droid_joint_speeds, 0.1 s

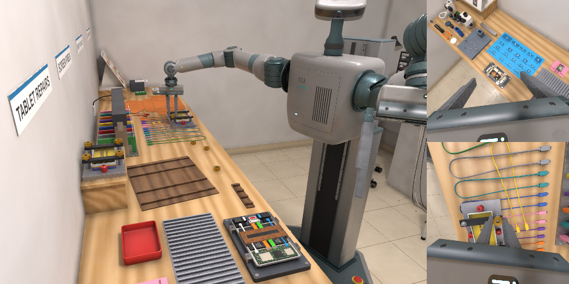R joints 83 107 -94 83 -87 80 99, 267 -828 818, 0 0 -100, 84 -55 0, 27. L joints -13 123 19 108 -84 69 -117, 576 538 1104, 41 25 -88, 52 -85 0, 128. Torso joints 609. Base. Camera 1042 697 1361, -53 -76 -39, -82 57 1

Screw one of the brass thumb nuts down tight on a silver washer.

[-0.04, 0.00, 0.01, 0.00, 0.01, -0.02, 1.30, 0.85, 0.00, 0.00, 0.00, 0.00, 0.00, 0.00, 0.00, 0.00, 0.002, 0.000, 0.000, 0.00]
